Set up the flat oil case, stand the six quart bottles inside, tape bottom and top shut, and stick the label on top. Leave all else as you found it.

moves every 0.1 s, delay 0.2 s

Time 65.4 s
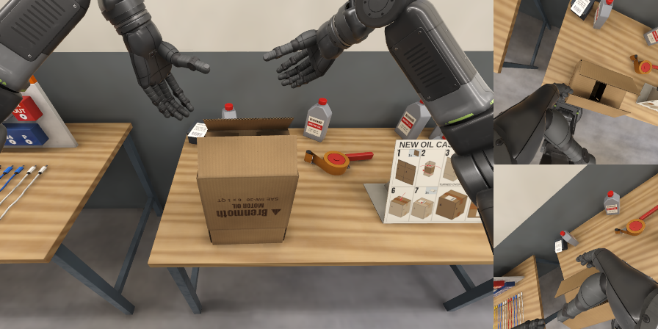C543 R519543377412547510536553577096t515488623i521606624m504607625r487607622l472604602e596555305 L477549354574559468543422455096t515522617i521385619m504384619r488383615l471386595e408538304 E500543

R505496491514495485500 L482503517510513513500t501500500
R505498492514495485500 L482504516510513513500t500499500
R504497491513495484500 L483504516511514512500
R504497491513495484500 L482505516511514512500
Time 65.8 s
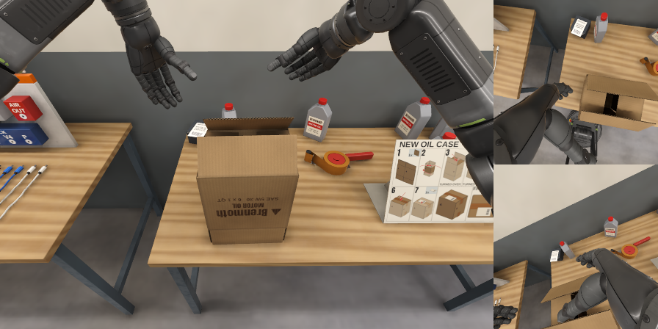C543 R521543374422561515539529587096t515488623i521606624m504607625r487607622l472604602e599553304 L469551361556575465546436438096t515523617i521384618m504383619r488383615l471386595e411530304 E500543

R504497491513495484500 L482505516512514512500t500501500
R503498491513494484500 L481504516512513512500
R503498491512494484500 L481504517513514511500
R504498491512494483500 L481505517513514511500
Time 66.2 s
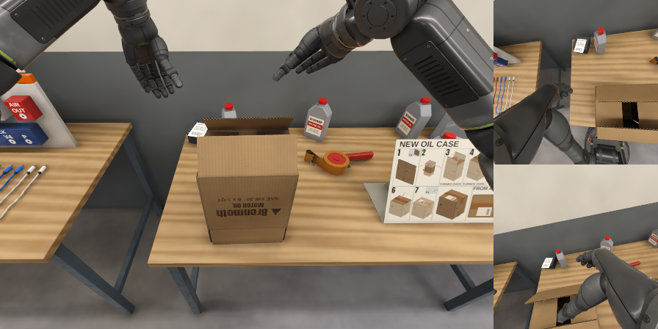C543 R523542371435573522537505593096t515488623i521606624m504607625r487607622l472604602e601550302 L462553368536587467542453422096t515522617i521384618m504383619r488383615l471386595e412529304 E500543

R504498491512495483500 L481505516514514511500
R504498490512495483500 L480506516514514510500
R504498490512495483500 L480505515515514509500
R503498490511494483500e507493495 L481506515514514509500
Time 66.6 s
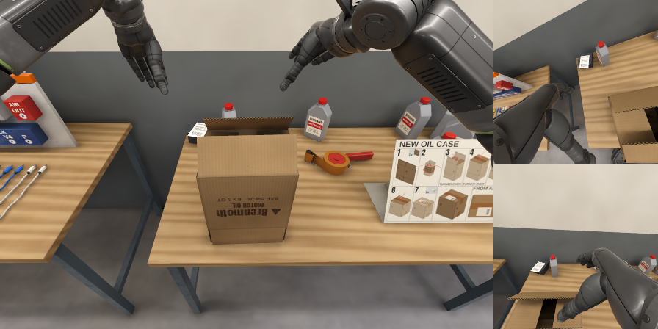C543 R525543369451582530528482594096t515488623i521606624m504607625r487607622l472604602e604549301 L454556375518596478532473409096t515523617i521384618m504383619r488383615l471386595e409530303 E500543

R503499491511494483500e506491495 L483505513513512508500
R504499491511494483500 L486504510510509506500
R505499491512495482500 L491502505507506503500
R504499490512495482500
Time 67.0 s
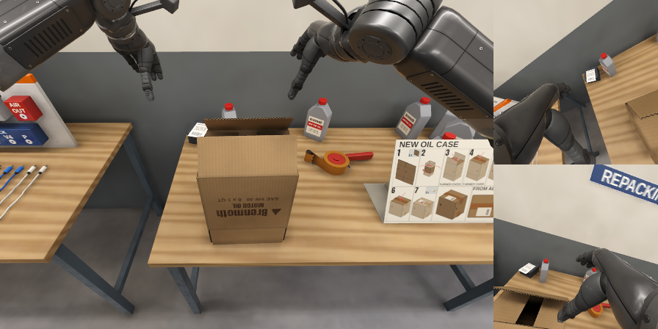C543 R527543366467586540515463592096t515488623i521606624m504607625r487607622l472604602e606546299 L446559382503600494516493402096t515523617i521384618m504383619r488383615l471386595e403533300 E500543

R504499490511495482500
R504500490510495482500 L501499499
R504499490511495482500
R504500490511495482500
